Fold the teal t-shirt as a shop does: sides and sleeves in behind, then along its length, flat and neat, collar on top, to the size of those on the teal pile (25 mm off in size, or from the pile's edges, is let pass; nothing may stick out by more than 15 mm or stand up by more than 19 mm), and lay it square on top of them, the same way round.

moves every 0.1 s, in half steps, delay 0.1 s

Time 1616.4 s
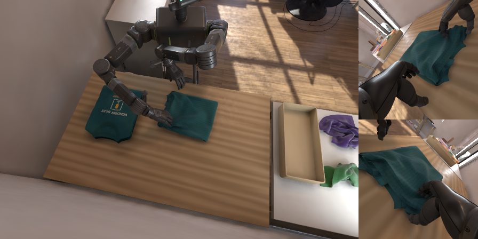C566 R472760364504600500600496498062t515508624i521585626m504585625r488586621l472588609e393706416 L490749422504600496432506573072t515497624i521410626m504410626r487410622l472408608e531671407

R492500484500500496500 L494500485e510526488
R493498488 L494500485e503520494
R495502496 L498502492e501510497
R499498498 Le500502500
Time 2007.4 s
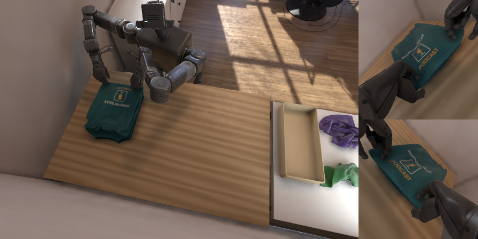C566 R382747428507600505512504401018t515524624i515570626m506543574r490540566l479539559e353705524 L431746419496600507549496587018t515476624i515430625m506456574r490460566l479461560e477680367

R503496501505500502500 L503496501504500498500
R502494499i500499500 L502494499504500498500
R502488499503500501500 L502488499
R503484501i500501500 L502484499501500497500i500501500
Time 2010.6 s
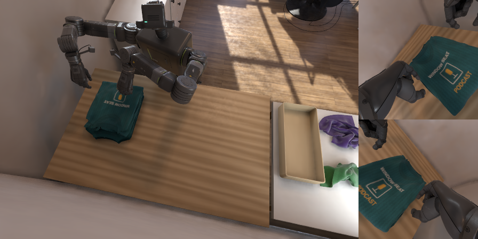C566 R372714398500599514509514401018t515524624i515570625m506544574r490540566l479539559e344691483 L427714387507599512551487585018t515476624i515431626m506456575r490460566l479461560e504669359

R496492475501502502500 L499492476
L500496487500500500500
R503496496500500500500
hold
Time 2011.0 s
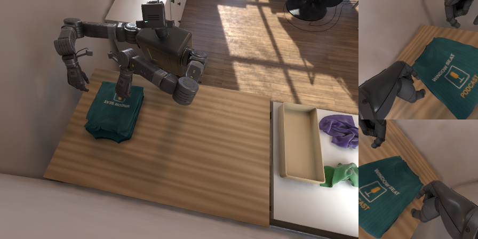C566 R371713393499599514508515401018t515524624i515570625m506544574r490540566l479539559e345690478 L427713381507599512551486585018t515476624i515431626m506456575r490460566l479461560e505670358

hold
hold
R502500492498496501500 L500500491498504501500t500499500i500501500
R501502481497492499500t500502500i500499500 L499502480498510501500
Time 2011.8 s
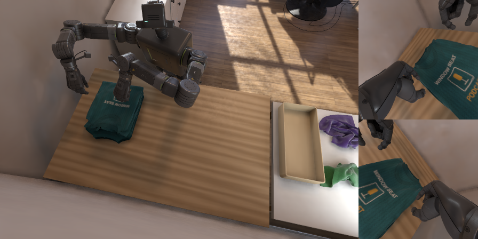C566 R370714388499599512516512402011t515528624i516566625m506543573r490540565l479539559e345691474 L425714376507599510558488581017t515475624i515431626m506456575r490460566l479461560e507673357

R502506465495484498500 L494508467497516504500
R501508463495482498500 L493510465495518503500
R503510462495480498500t500498500 L490510464496518505500
R503512462495480498500 L490512464496518505500e514516493
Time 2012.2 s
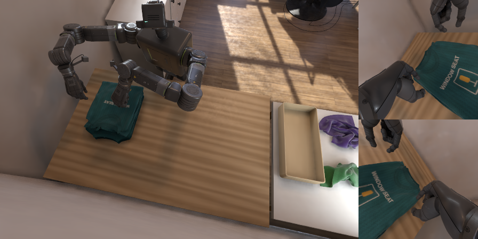C566 R370716380499600509528509404014t515526625i515568626m506543574r490540566l478539560e346692469 L423716369506600507567491573017t515475624i515431626m506456575r490460566l479461560e510677354

R504512464495480498500 L490512464496518505500
R504512464495480498500 L491514466496520505500
R504514464495478498500e509506466 L491516466497522506500
R504516464495478498500 L491516466497522506500
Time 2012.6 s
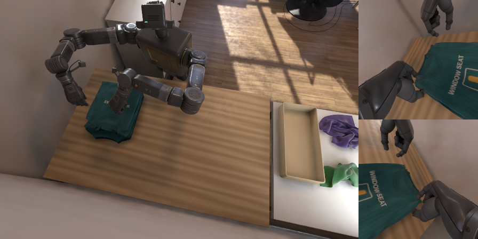C566 R370719372499600505542505410015t515525624i515568626m506543574r490540566l478539560e347695462 L420719361504600503577495563017t515475624i515431626m506456575r490460566l479461560e513682353

R506518465493478499500 L490516469496522505500
R506518468493478499500 L491518471496522505500
R506518469495476498500 L491518471496522505500
R509520470496476497500 L490520472498522505500
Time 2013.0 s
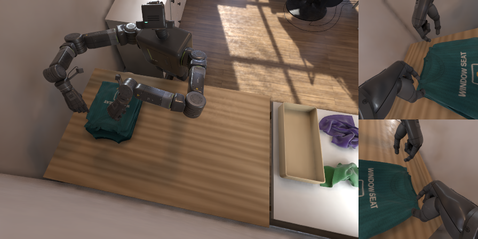C566 R371723364500600501557501418015t515525624i515568626m506543574r490540566l478539560e349697455 L417723354501600500587499549017t515475624i515431626m506456575r490460566l479461560e515688351

R509520470496476497500 L489520474500522504500
R509520470498478496500 L489520474500522504500
R508520473498478496500 L490520476498522505500
R510524477496478497500 L490522481498520505500
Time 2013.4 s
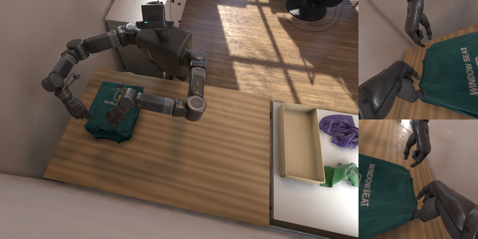C566 R372728356503600499572497431015t515525624i515568626m506543574r490540566l478539560e354702444 L414729347497600500595503532017t515475624i515431626m506456575r490460566l479461560e516695349

R509524479496480497500 L492522484497520504500
R507524483497480499500 L493524486497520504500
R505524488497480499500 L494524489499518503500
R505524493496482497500 L496524493499516503500e497518499
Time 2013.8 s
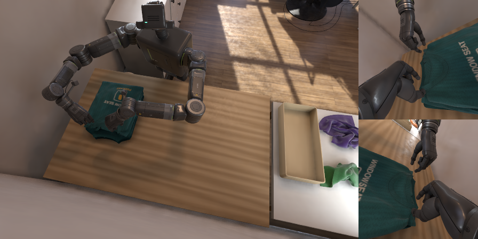C566 R373733352504600497581495441015t515525624i515568626m506543574r490540566l478539560e357704439 L412733343495600499598505519017t515475624i515431626m506456575r490460566l479461560e516699349

R505526497499488498500 L497524499499512503500e497514499
R504526500501492502500 L498524501500508500500
R503528501501494502500 L500526500500506500500
R501528502501496502500 L500528500500506500500
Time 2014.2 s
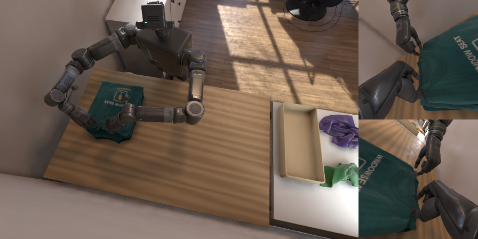C566 R374739350506600497586494450015t515525624i515568626m506543574r490540566l478539560e359707436 L411739342494600499599506510017t515475624i515431626m506456575r490460566l479461560e515703349

R503528501501498502500 L501526502
R503522501501498502500e504504495 L501520502501502497500
R503512501 L501512502
R501500502 L501504502
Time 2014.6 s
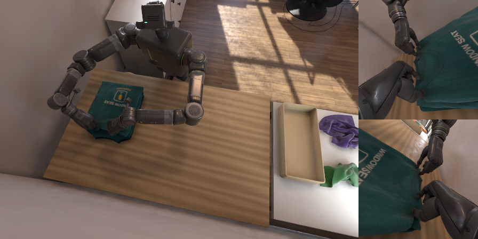C566 R374746350505600498588495452015t515525624i515568626m506543574r490540566l478539560e360709435 L411745342495600500600505507017t515475624i515431626m506456575r490460566l479461560e515706349

hold
hold
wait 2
L502496504
R502498504
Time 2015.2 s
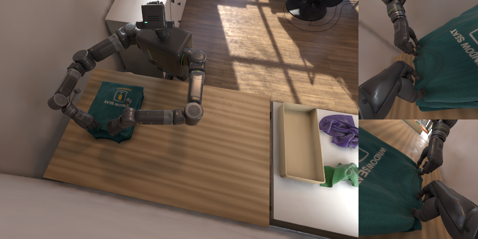C566 R374746350505600498588495452015t515525624i515568626m506543574r490540566l478539560e360709435 L411746342495600500600505507017t515475624i515431626m506456575r490460566l479461560e515707349

hold
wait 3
Rt500506500i500494500 Lt500496500i500506500
hold
Ri500494500 Lt500496500i501507499
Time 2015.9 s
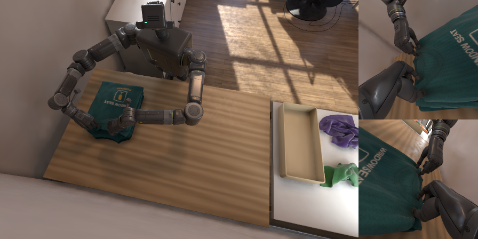C566 R374746350505600498588495452014t515526624i515567626m506543574r490540566l478539560e359709435 L411746342495600500600505507015t515474624i515432626m506456575r490460566l479461560e515706349

Rt501505500i501494500 Lt500496500i501507499
Ri501494500 Lt500496500
Rt500505500i501493500 Lt500496500i500504500
Rt500505500i501493500 Lt500496500i500503500
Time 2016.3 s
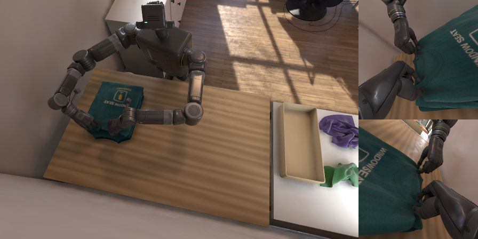C566 R374746350505600498588495452002t515534625i516558626m506543574r490540566l478539560e359709435 L411746342495600500600505507005t515469624i516442625m506456575r490460566l479461560e515706349

Rt500505500i501493500 Lt500496500i500503500
Rt500505500i501492499 Lt500496500i501504500
Rt500506500i501493498 Lt500496500
Rt500507499 Lt499496500i500504500
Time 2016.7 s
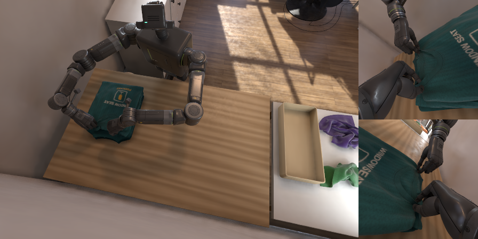C566 R374746350505600498588495452000t515537625i517553626m506543574r490540566l478539560e359709435 L411746342495600500600505507000t515464624i517445625m506456575r490460566l479461560e515706349

Rt500507499i500497499 Lt500495500i500504500
Rt501510497i501493498m500500499r500500499l501500499 Lt500495500i500504500
Rt501513495i502489496m500500497r500500497l501500497 Lt500494500i501506499
Rt501513495 Lt500493499i501506498
